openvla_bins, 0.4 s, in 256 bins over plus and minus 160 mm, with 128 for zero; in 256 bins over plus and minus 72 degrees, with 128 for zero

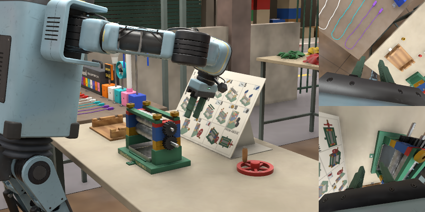R 113 29 1601, -34 91 22, -61 -3 -79, 43. L -371 -247 2082, 2 97 22, 86 10 -51, 38. Base. Camera 544, -2 -97 -23

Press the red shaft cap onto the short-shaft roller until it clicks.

109 130 186 123 115 101 99 128 128 128 128 128 128 88 128 128 128
